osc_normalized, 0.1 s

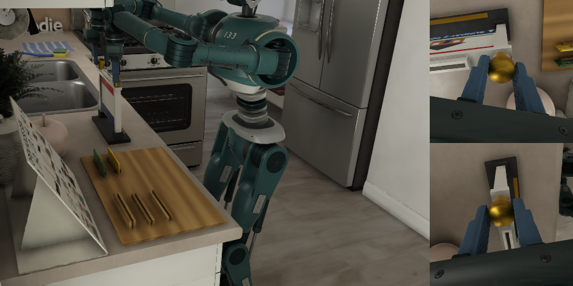R 470 -288 236, 0 1 -100, -100 -6 0, 29. L 472 -67 235, -1 0 -100, 35 94 -1, 29. Base. Camera 880 1464 696, -42 -81 -40, -90 44 6

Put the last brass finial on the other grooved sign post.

[0.000, 0.000, 0.000, 0.000, 0.005, -0.233, 0.30, -0.001, 0.006, -0.006, -0.015, 0.000, -0.232, 0.20, 0.000, 0.000, 0.000]
